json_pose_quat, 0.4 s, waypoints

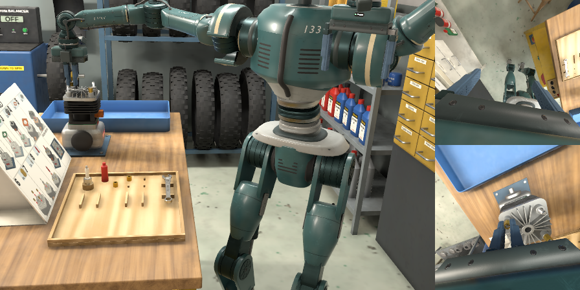R 178 -771 231, 0 1 -100, -47 88 1, 12. L 345 233 440, 0 0 -100, 0 -100 0, 110. Base. Camera 1278 451 617, -81 -46 -36, -51 86 3
{"right": {"position": [0.178, -0.771, 0.231], "rotation": [0.000, 0.241, -0.971, -0.003], "gripper": 0.012}, "left": {"position": [0.345, 0.233, 0.440], "rotation": [0.000, -1.000, 0.000, 0.000], "gripper": 0.110}, "base": [0.000, 0.000, 0.000]}

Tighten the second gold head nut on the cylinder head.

{"right": {"position": [0.177, -0.770, 0.231], "rotation": [0.001, -0.214, -0.977, -0.002], "gripper": 0.000}}
